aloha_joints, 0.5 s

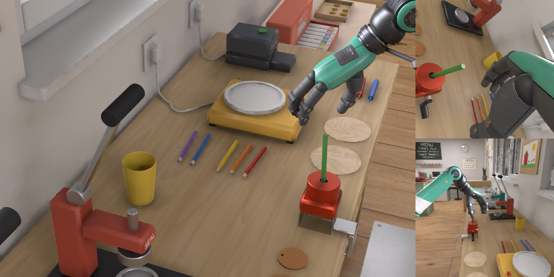R joints 62 -12 138 -6 -86 -21, 255 -367 216, -23 -20 -95, 67 -75 0, 77, tips 21 10 153, 34 107 155, 9 107 155. Camera 1404 -194 887, -78 -29 -55, -36 93 2
[1.076, -0.208, 2.411, -0.099, -1.504, -0.369, 0.65, 0.021, 0.010, 0.153, 0.034, 0.107, 0.155, 0.009, 0.107, 0.155]

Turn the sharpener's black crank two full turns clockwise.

[1.416, -0.200, 2.284, 0.384, -1.441, -0.436, 0.65, 0.021, 0.009, 0.153, 0.034, 0.106, 0.155, 0.009, 0.107, 0.155]
